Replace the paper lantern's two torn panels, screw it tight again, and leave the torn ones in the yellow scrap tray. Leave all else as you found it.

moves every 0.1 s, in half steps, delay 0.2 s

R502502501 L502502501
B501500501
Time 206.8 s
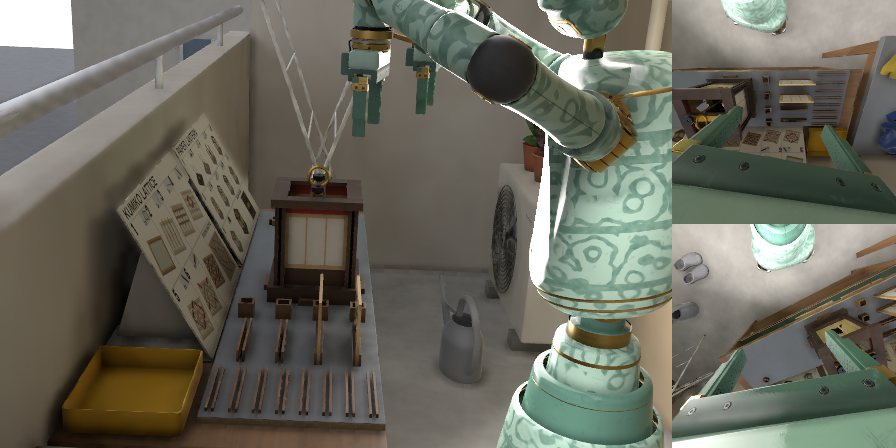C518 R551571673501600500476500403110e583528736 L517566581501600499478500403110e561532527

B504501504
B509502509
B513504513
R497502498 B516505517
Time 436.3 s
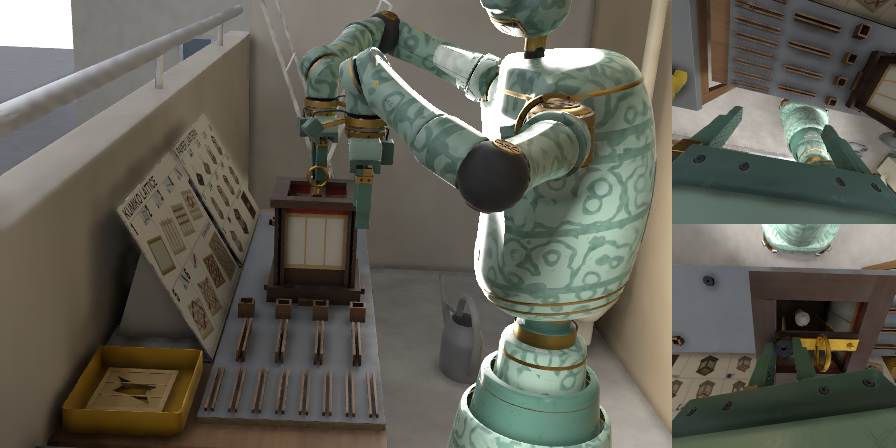C518 R498605651500600500524500403023e530536714 L516596557501600500498500600110e556563500

R501502498500604500500
R501502498500604500504
R501502498500602500500
R501502498497602501500
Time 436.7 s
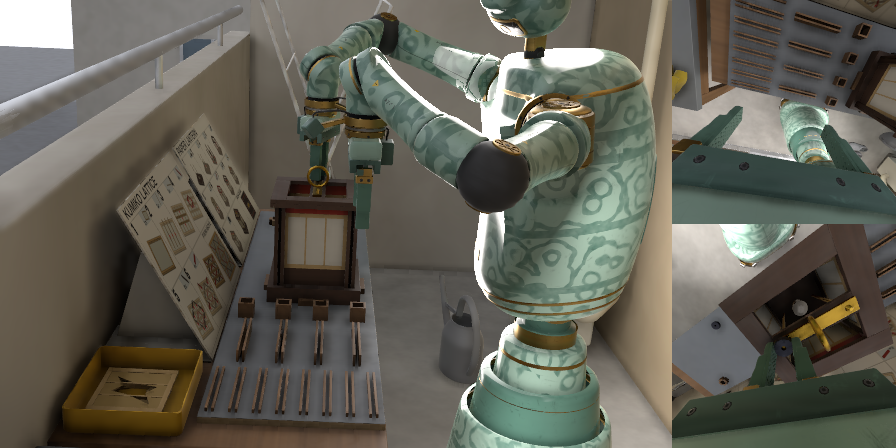C518 R498606652500600500458500409023e529537714 L516596557501600500498500600110e556563500

R501502498497602501500
R501502498499602502500
R501502498499602502500
R501502498497602501500
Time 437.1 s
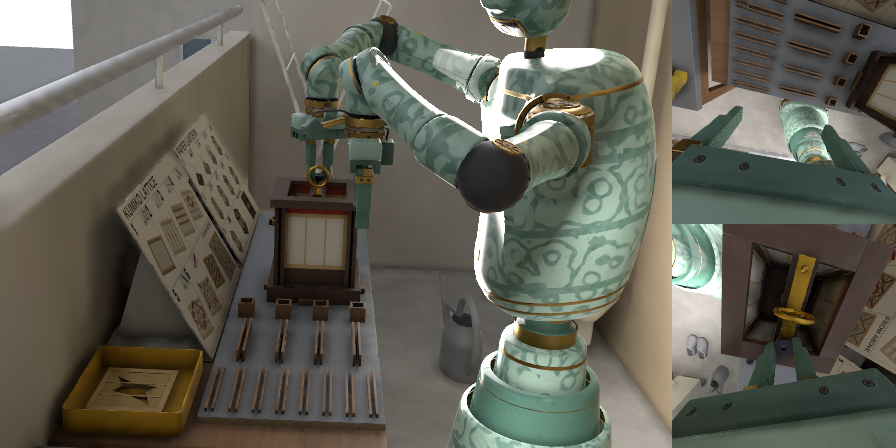C518 R498606652500600500407500464023e529539715 L516596557501600500498500600110e556563500

R499502497497604501500
R499502497499604502500
R498502499500602500500
R498502499500602500500
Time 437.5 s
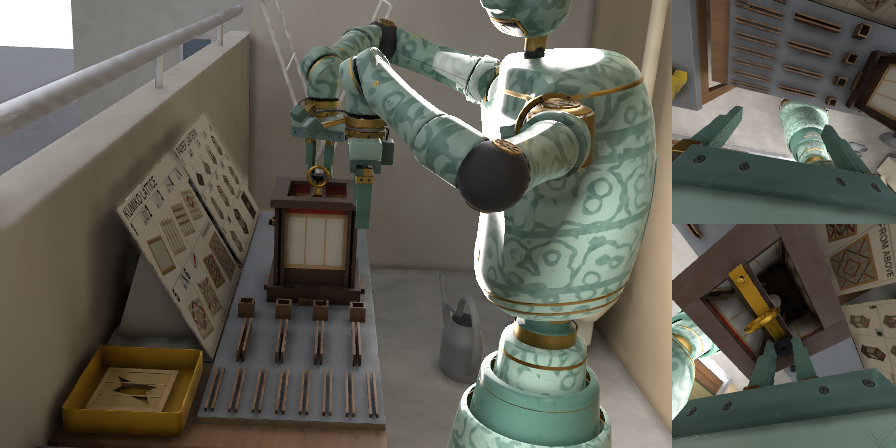C518 R498606652500600500408500540023e529541716 L516596557501600500498500600110e556563500

R498502499499602502500
R498502499499602502500
R498502499499604502500
R498502499499604502500
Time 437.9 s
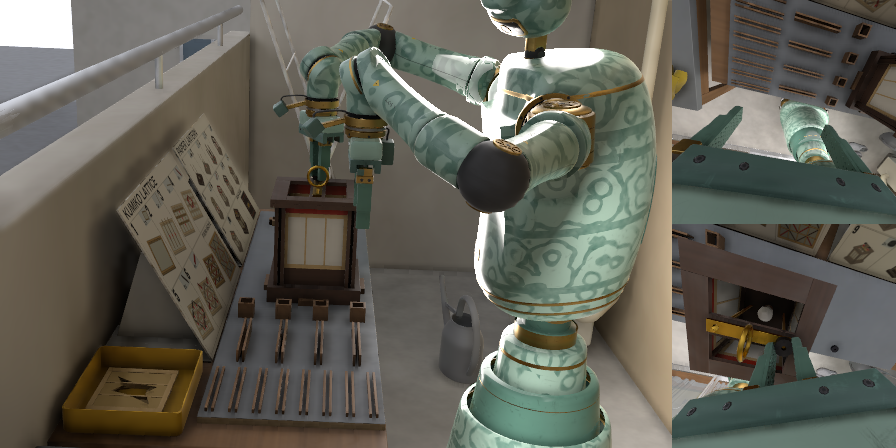C518 R498606652501600500462500592023e528543716 L517596557501600500498500600110e556563500

R498502499499604502500
R497502501499604502500
R497502501497600501500
R499502502497582501500
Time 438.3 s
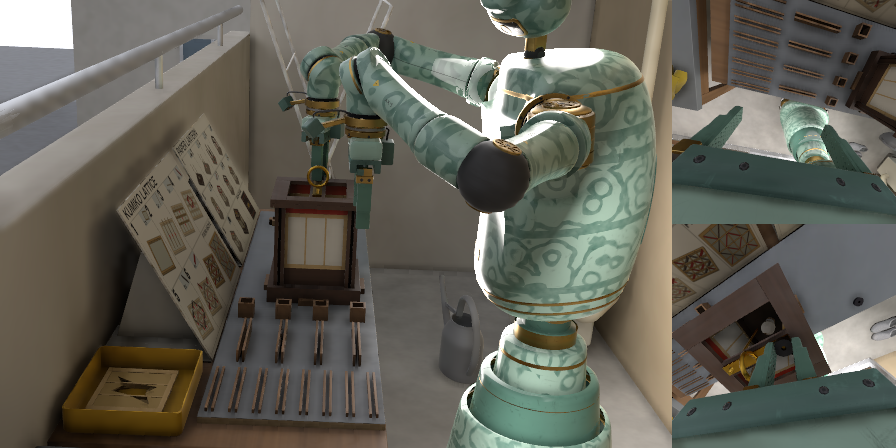C518 R498606651500600500537499593023e527546716 L516596557501600500498500600110e556563500

R499502502500564500500
R499502502500546500500
R499502502500532500500
R499502502500518500500
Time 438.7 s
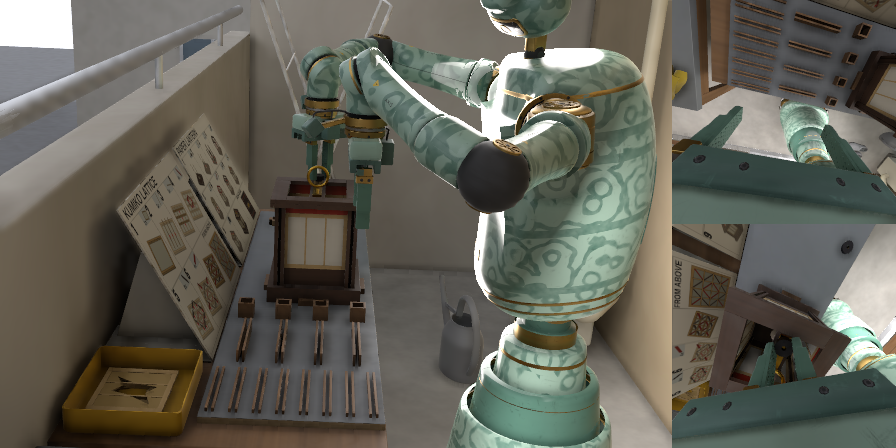C518 R498606651500600500584500555023e527549717 L516596557501600500498500600110e556563500

hold
R500502500
hold
R500502500500502500514
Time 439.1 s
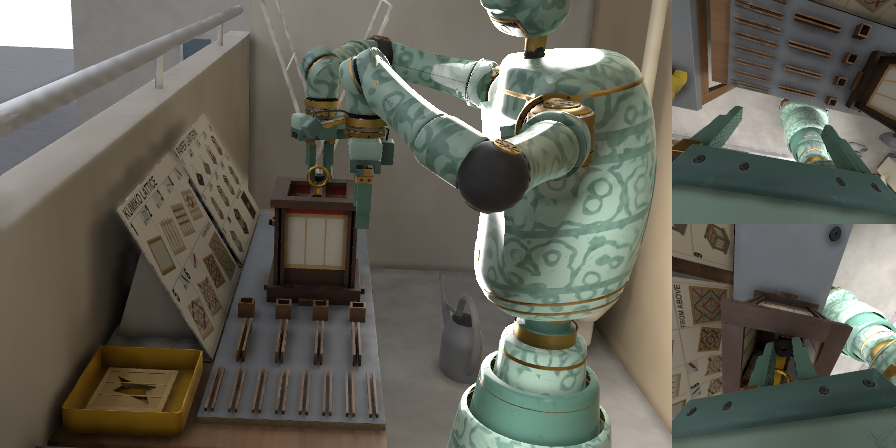C518 R498606651500600500591500542024e527550717 L516596557501600500498500600110e556563500

hold
hold
hold
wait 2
R502488501
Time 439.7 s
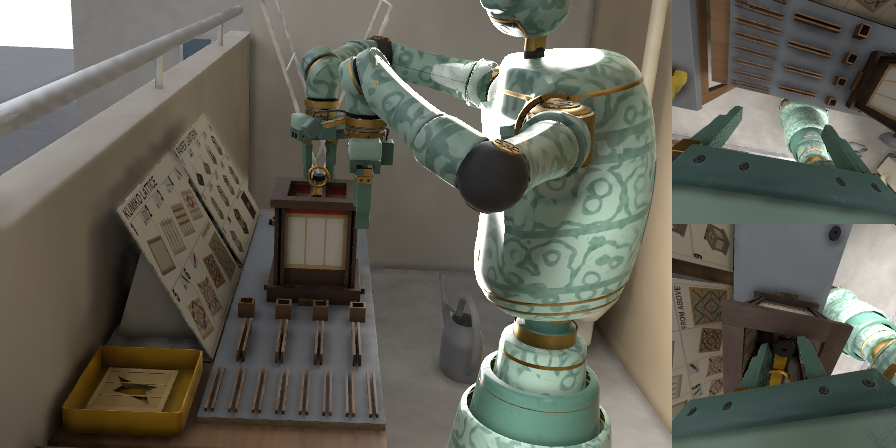C518 R498606651500600500591500542038e527550717 L516596557501600500498500600110e556563500

R504474505500498500500
R514466519500490500500
R527466536502480501500
R543480559502466501500
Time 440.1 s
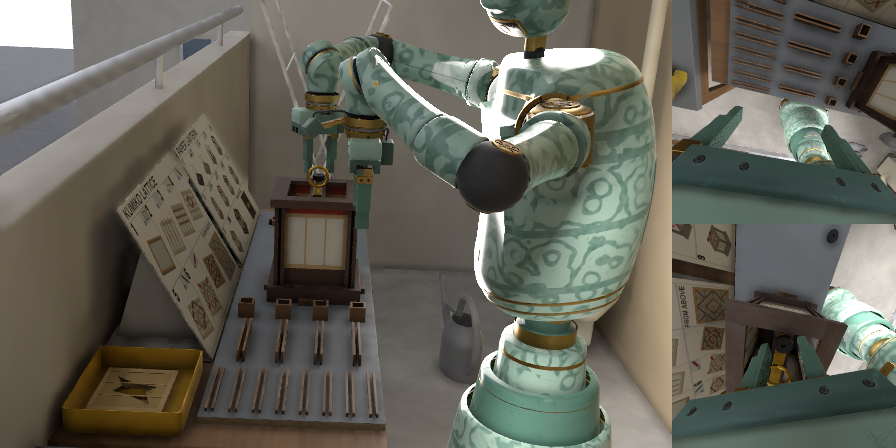C518 R498603652501600500591500542038e527548717 L516596557501600500498500600110e556563500

R554496575500456500500
R560506584500452500500
R561510587501452498500
R558518583501452498500
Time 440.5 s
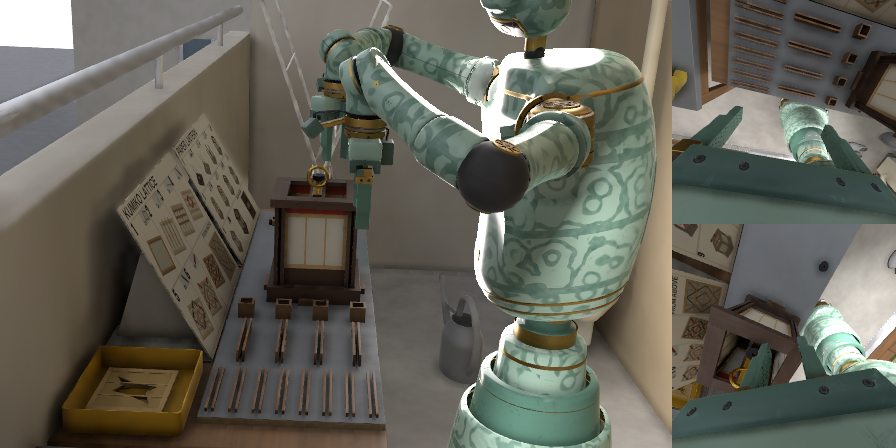C518 R508598666499600500576501565038e534544730 L516596557501600500498500600110e556563500

R553530580501452498500
R544550572503456499500
R535568563503458499500
R527580558501460498500e551530543
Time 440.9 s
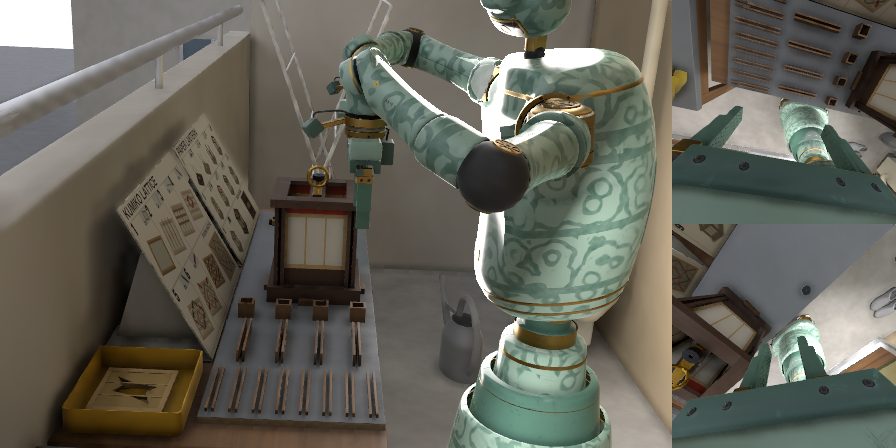C518 R520603683500600499548501588038e548547747 L516596557501600500498500600110e556563500

R525586557501462498500
R525588557502464501500
R524588551502466501500
R519590541500472500500
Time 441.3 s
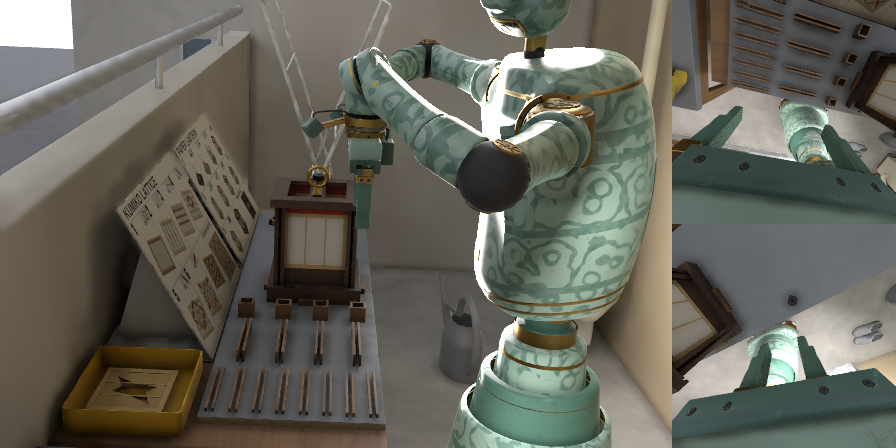C518 R525618694501600500523500597038e560554756 L516596557501600500498500600110e556563500

R512590529500480500500
R506576516502490501500
R504558505
R500534500
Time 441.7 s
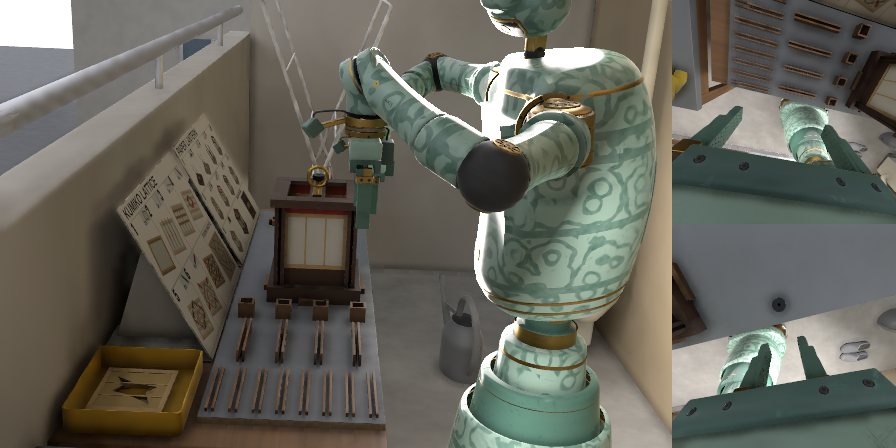C518 R529639703501600500501500600038e567562761 L516596557501600500498500600110e556563500

R500516500
hold
hold
hold
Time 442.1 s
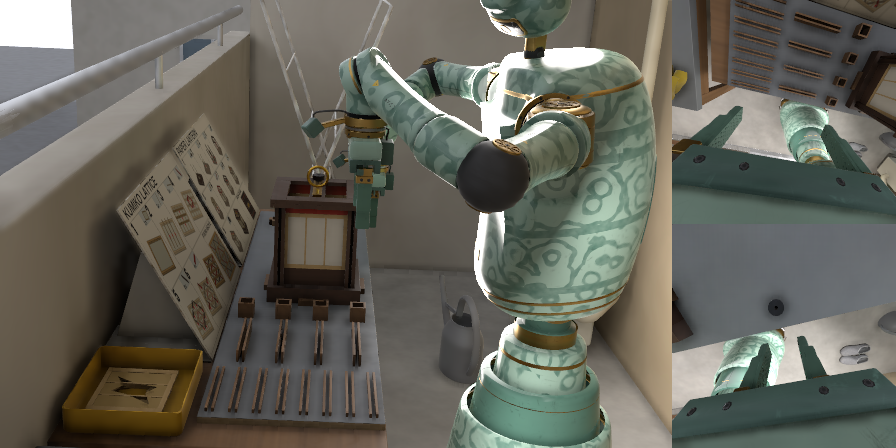C518 R530646704500600500501500600038e566565760 L516596557501600500498500600110e556563500

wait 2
R493506500
R484512499
R469522497e473500487
R459532497e466504483
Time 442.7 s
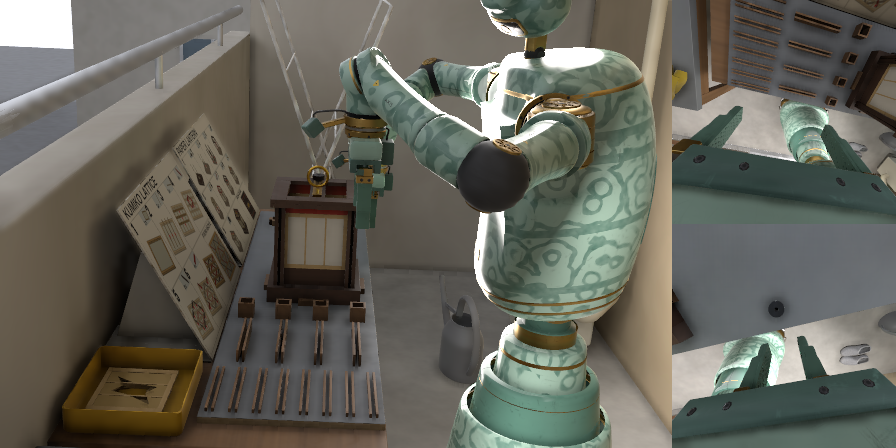C518 R528646704500600500501500600038e565565760 L517596557501600500498500600110e556563500

R458538499e467510481
R468538498
R479538499
R491536499499498502500
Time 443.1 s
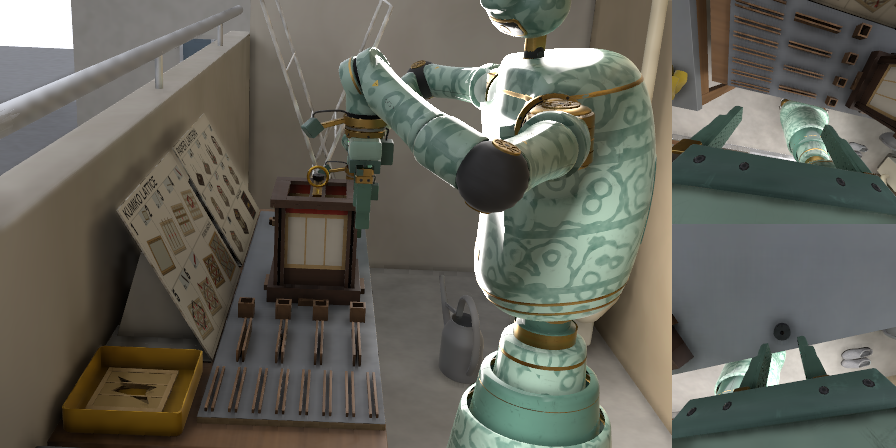C518 R520653703501600500501500600038e559567756 L516596557501600500498500600110e556563500

R498526499
R500516500
R502508501
hold
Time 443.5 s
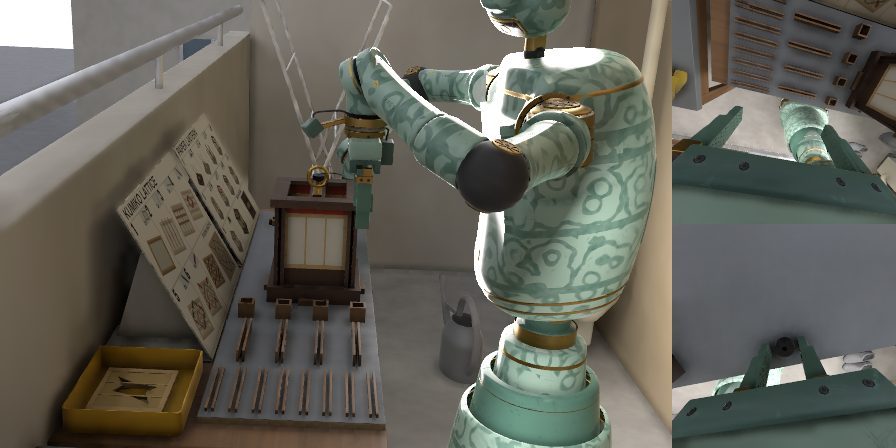C518 R518659703500600500500500600038e556570754 L516596557501600500498500600110e556563500

hold
R501502498500500500483
hold
hold
hold
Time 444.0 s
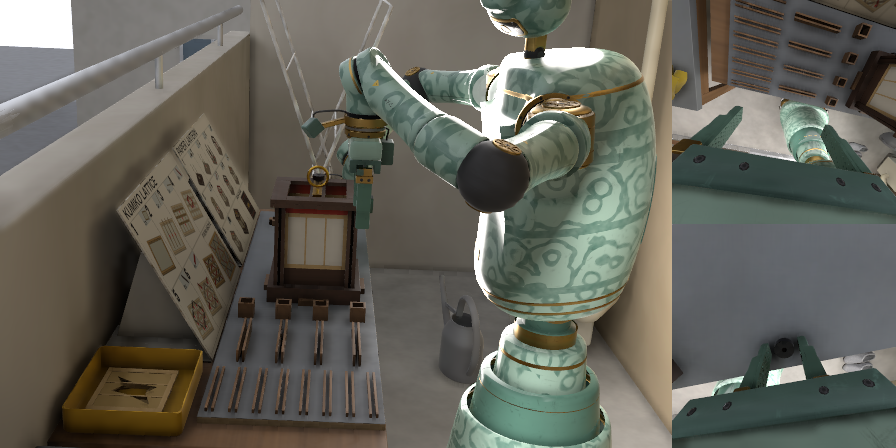C518 R518660703500600500500500600038e556570754 L516596557501600500498500600110e556563500

hold
hold
hold
hold
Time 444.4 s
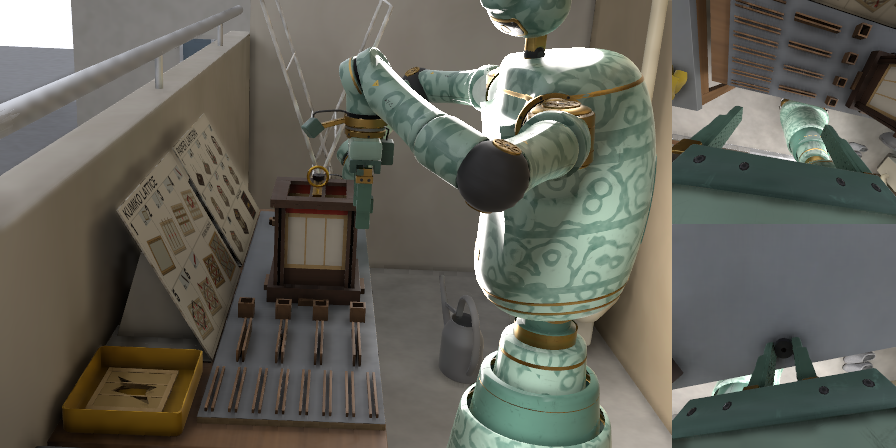C518 R518660703500600500500500600023e556570754 L516596557501600500498500600110e556563500

R502486501500500500496
R502466501500498500500
R502438501500486500500
R500414500500472500500
R500400500501454498500
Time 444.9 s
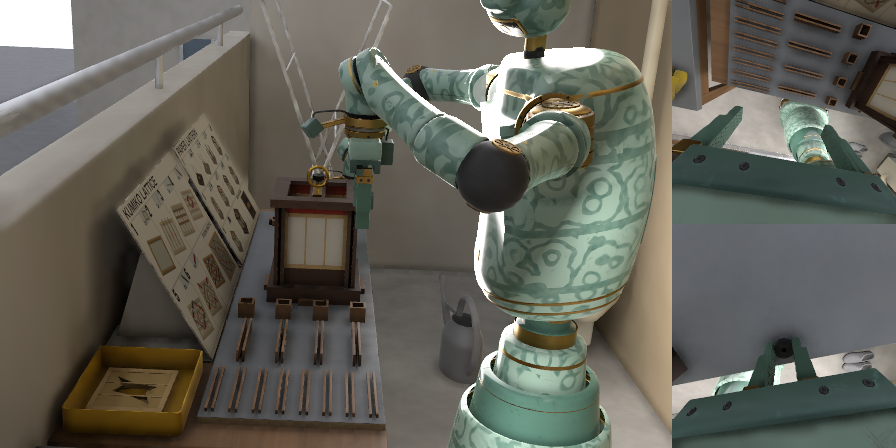C518 R519656703500600500500500600023e557569755 L516596557501600500498500600110e556563500

R503394499501438498500
R500394496501428498500e511442502
R499396487501422498500
R495404468501420498500
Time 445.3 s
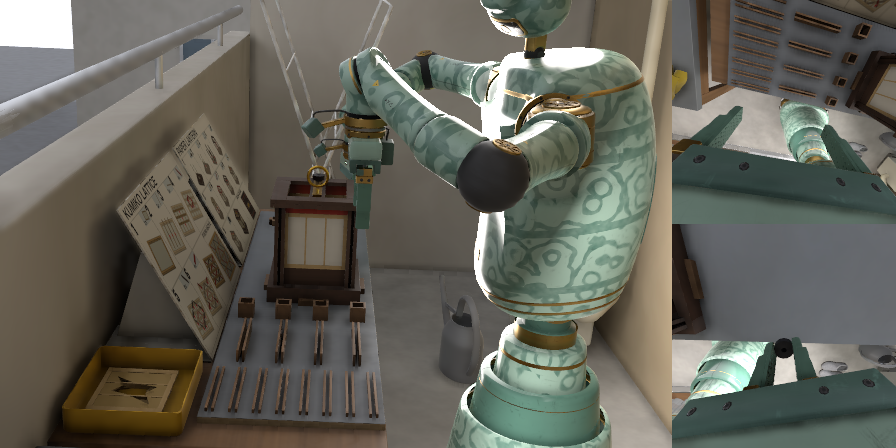C518 R518635703499600500468500595023e561559757 L516596557501600500498500600110e556563500

R489414450501418498500
R485418435501414498500
R485420428501414498500
R485424424500414500500
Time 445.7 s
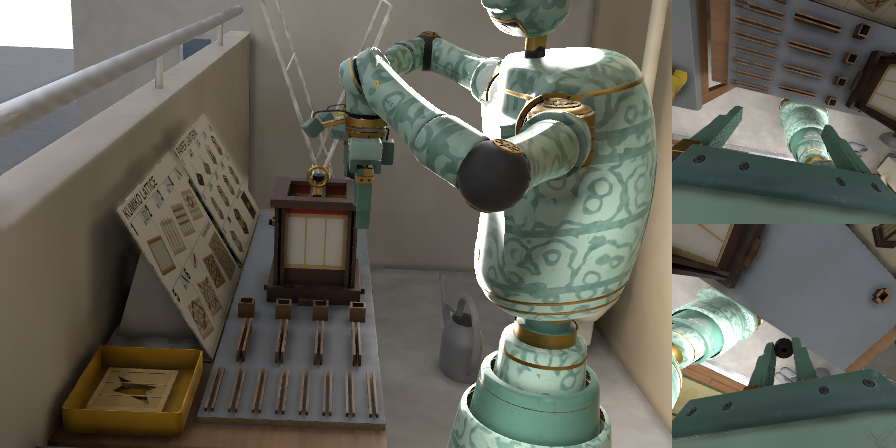C518 R517614697500600500420500561023e558548754 L516596557501600500498500600110e556563500

R485432421500414500500
R482448414500414500500
R479464408500412500500e451458421
R477480399500410500500
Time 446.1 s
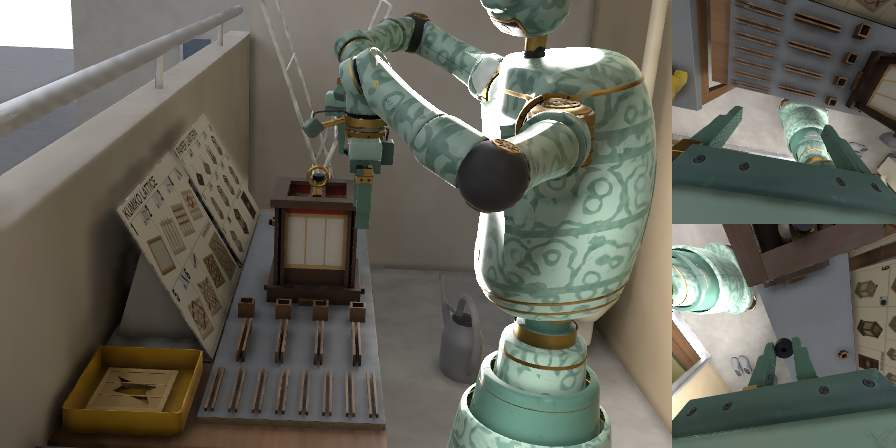C518 R513598681500600500400500500023e548536743 L516596557501600500498500600110e556563500

R476492394500410500500
R476498394497410501500
R474498393497410501500
R475498395499410502500
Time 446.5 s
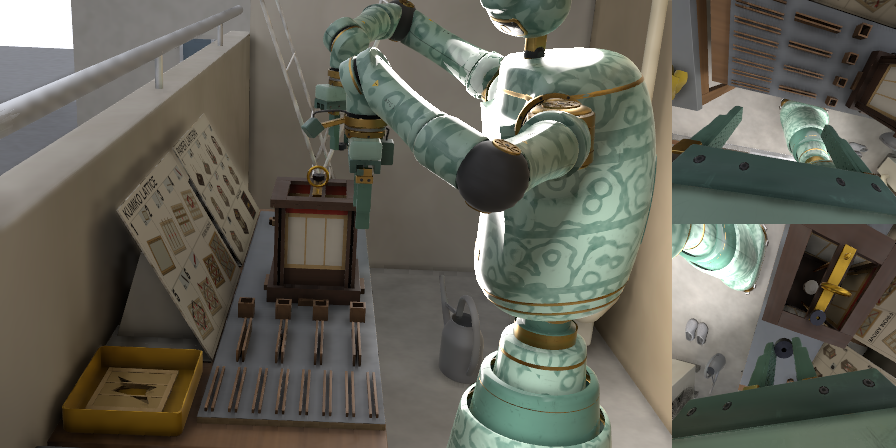C518 R508592659500600501422501438023e537529724 L516596557501600500498500600110e556563500

R475502398500410500500
R475518417499412502500
R476536442499418502500
R479548470499436502500
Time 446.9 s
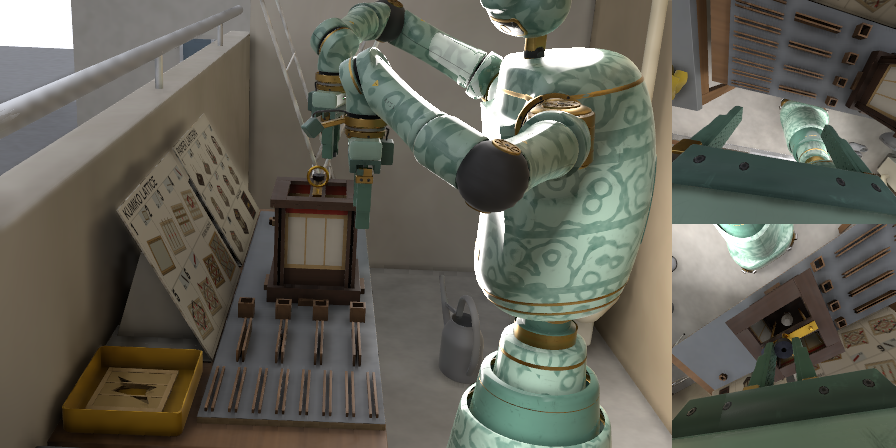C518 R502591637501600501478501402023e530529702 L516596557501600500498500600110e556563500

R485548490499458502500
R493534500499480502500
R499518502500494500500
hold
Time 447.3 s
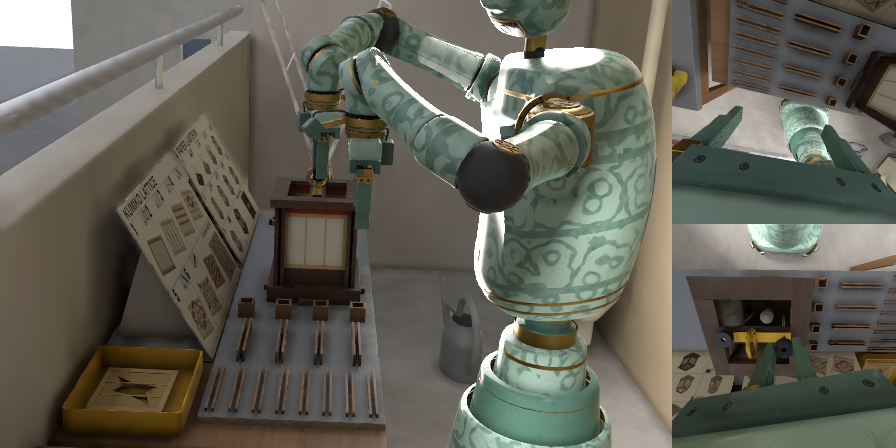C518 R498600628500600500526500404023e526534693 L516596557501600500498500600110e556563500

hold
hold
hold
hold
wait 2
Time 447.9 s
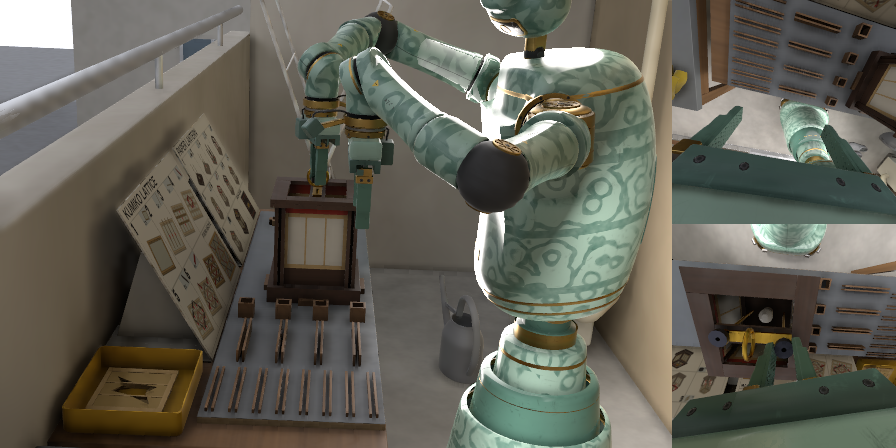C518 R498602628500600500529500404023e526535693 L516596557501600500498500600110e556563500

R501506503500496500500
R501510503500492500500
R502510501
R502508501500498500500
R502508501
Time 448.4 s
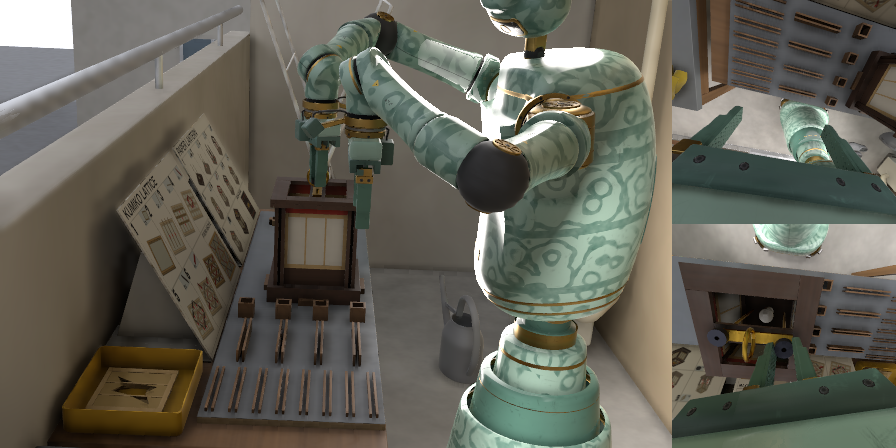C518 R497603629500600500532500405023e526535694 L516596557501600500498500600110e556563500

R502510501
R502510501
R500508500
hold
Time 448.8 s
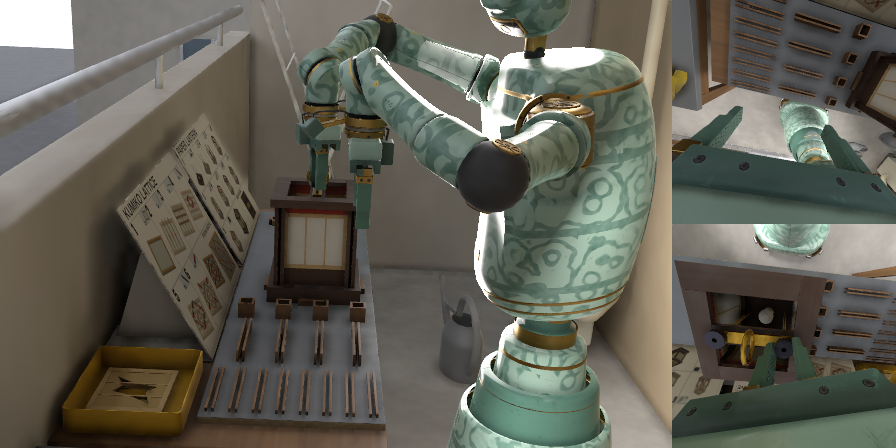C518 R498604629500600500532500405023e525536694 L516596557501600500498500600110e556563500

hold
R502502501
hold
hold
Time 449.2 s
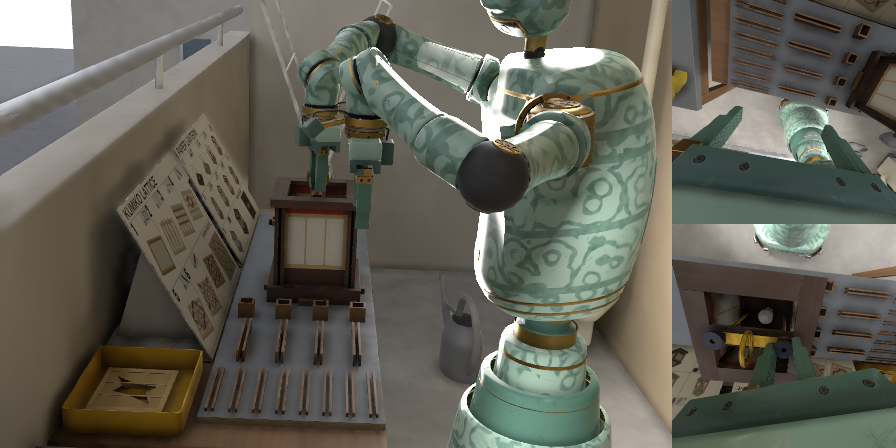C518 R498605629500600500532500405023e525537694 L516596557501600500498500600110e556563500

hold
R502502501
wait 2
R502502501500546500500
R502502501500592500500
R502502501499610502500
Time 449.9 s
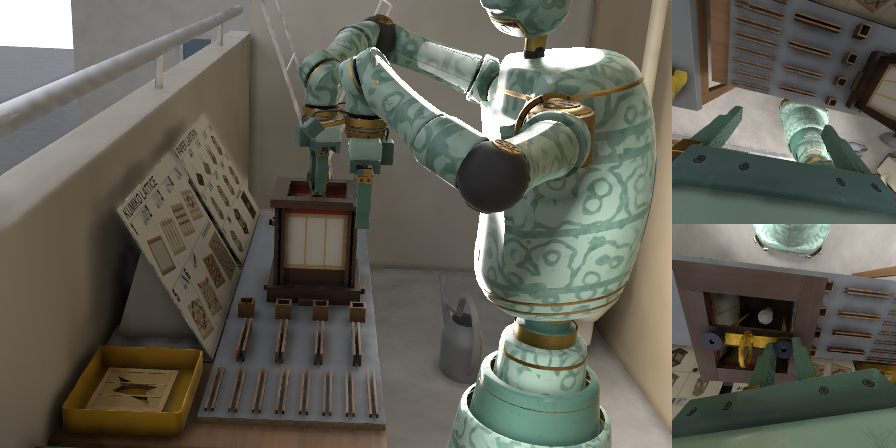C518 R498605629500600500532500405023e525537694 L516596557501600500498500600110e556563500

R502502501499610502500
R502502501498610499500
R502502501498612499500
R502502501500612500500
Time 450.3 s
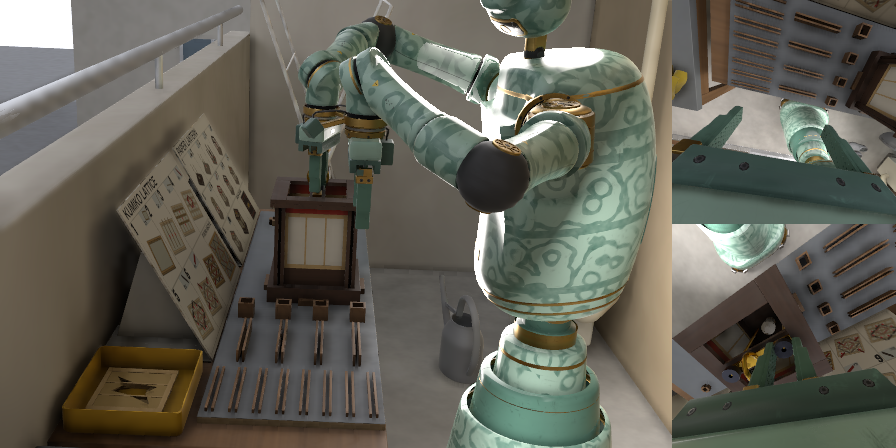C518 R498605629500600500460500409023e525538694 L516596557501600500498500600110e556563500

R500502500500610500500
R500502500499612502500
R500502500499612502500
R500502500500612500500
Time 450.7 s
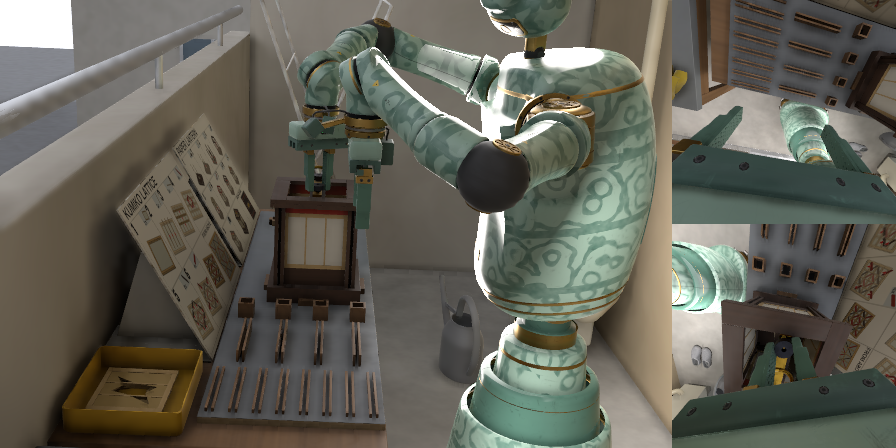C518 R498605629500600501405500469023e524539694 L516596557501600500498500600110e556563500

R500502500500610500500
R500502500499610502500
R500502500499612502500
R499502502500612500500
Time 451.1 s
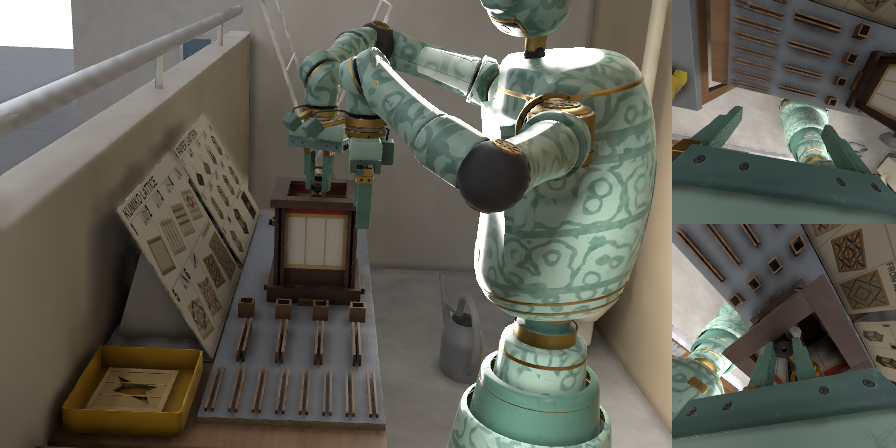C518 R498605629500600501413500550023e524541694 L516596557501600500498500600110e556563500

R499502502500612500500
R499502502499610502500
R499502502499610502500
R499502502500610500500
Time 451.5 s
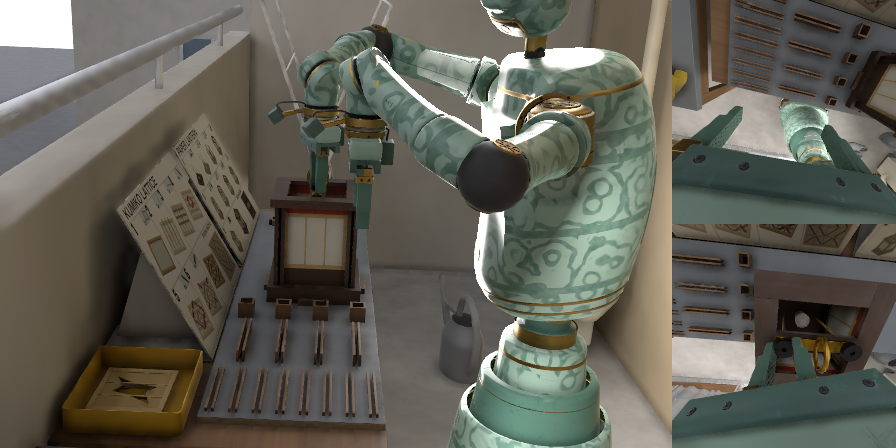C518 R498605629500600501479500598023e523543695 L517596557501600500498500600110e556563500

R499502502498612499500e495522504
R499502502500612500500
R501502503500612500500
R501502503500612500500
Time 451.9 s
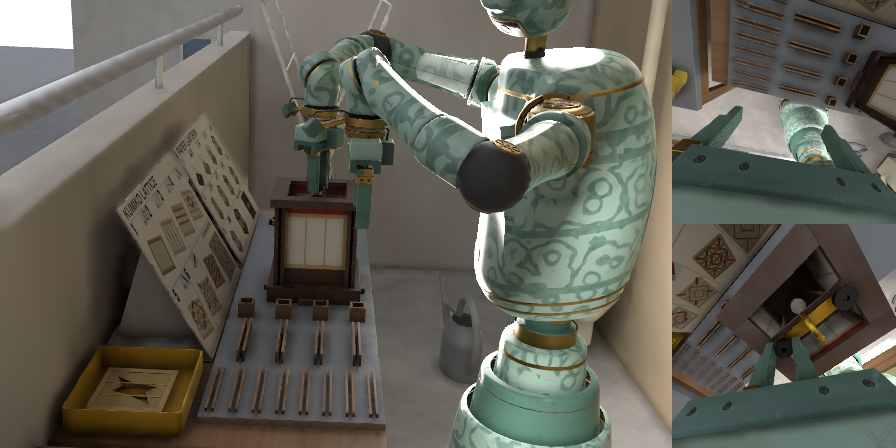C518 R498605629500600500549499587023e523546696 L516596557501600500498500600110e556563500

R501502503500612500500
R501502503500610500500
R501502503500602500500
R501502503500566500500
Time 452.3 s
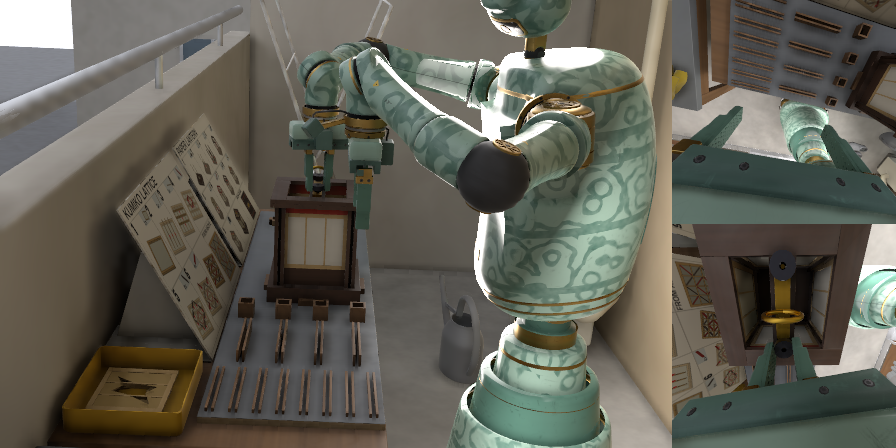C518 R498606629500600500599500511023e522549696 L516596557501600500498500600110e556563500

hold
hold
R501502503500500500500
hold
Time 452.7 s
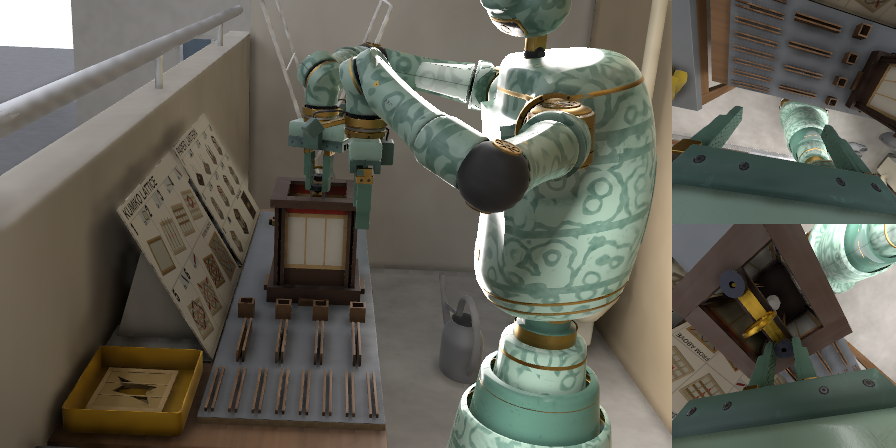C518 R498606628500600500593500463023e522552696 L516596557501600500498500600110e556563500

R502502501
hold
hold
hold
R502502501500500500500
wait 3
R502502501500500500510
hold
R501502503500494500500
R500502500500456500500
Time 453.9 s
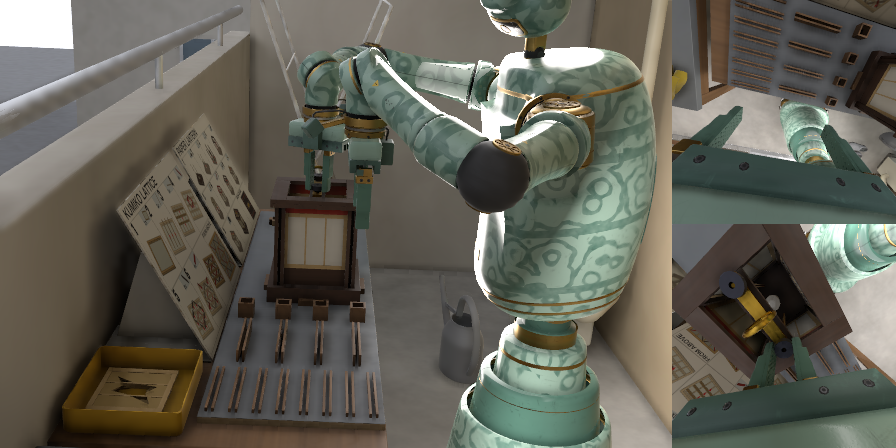C518 R498606628500600500593500462023e522552696 L516596557501600500498500600110e556563500

R500500500500412500500
R502498501500392500500
R502498501500390500500
R500500500499390502500
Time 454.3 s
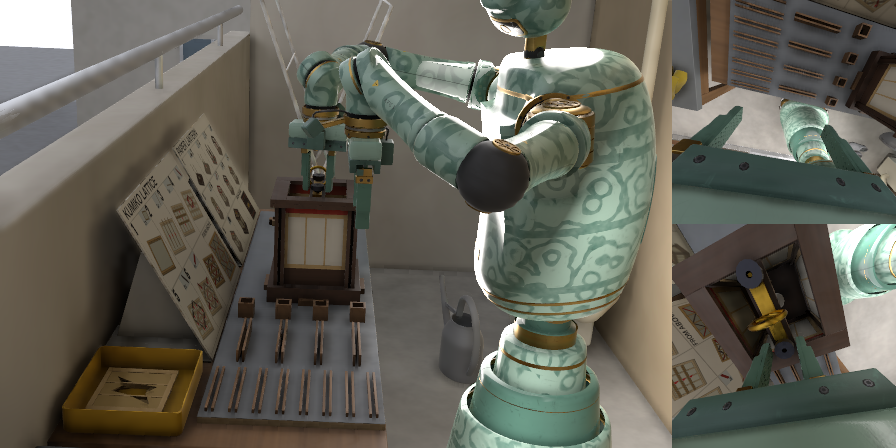C518 R498606629500600500600500494033e522550696 L516596557501600500498500600110e556563500

R501502498500388500500
R502502501502388501500
R502500501500390500500
R502500501500390500500
